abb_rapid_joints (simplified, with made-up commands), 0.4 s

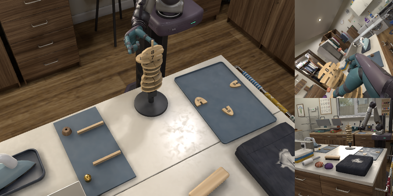R joints 39 22 -28 138 -27 -76 104, 373 -344 1152, 100 -2 -3, -2 -100 8, 70, tips 15 -12 123, 15 104 124, 6 43 74, -10 40 66, -22 39 59. Torso joints 714. Base. Camera 1196 -828 1950, -56 35 -75, 51 86 1
MoveAbsJ [39.3,22.0,-27.6,137.8,-27.4,-75.6,104.5], v10, fine, tool0;
g_MoveTo 70.5;
Set_thumb [14.5,-11.7,122.8];
Set_index [14.8,104.1,124.2];
Set_middle [6.4,43.3,74.0];
Set_ring [-9.6,40.1,65.6];
Set_little [-21.5,38.8,59.5];
Set_torso [714.1];
Set_base [0.0,0.0,0.0];

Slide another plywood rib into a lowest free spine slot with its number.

MoveAbsJ [34.3,19.7,-24.8,138.5,-14.6,-69.7,101.3], v50, fine, tool0;
g_MoveTo 70.6;
Set_thumb [14.7,-11.1,123.3];
Set_index [14.8,105.6,123.6];
Set_middle [6.3,43.3,74.1];
Set_ring [-9.6,40.1,65.2];
Set_little [-21.3,39.2,59.4];
